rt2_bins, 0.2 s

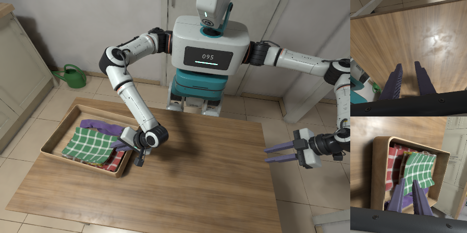R 516 -332 101, -8 -72 -69, -8 -69 72, 18. L 474 298 147, -10 -50 -86, 99 -3 -10, 31. Base. Camera 829 -77 800, -59 -3 -80, -14 99 6

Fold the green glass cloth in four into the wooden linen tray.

0 128 129 129 128 128 128 218 128 128 128 128 128 128 194 128 128 128
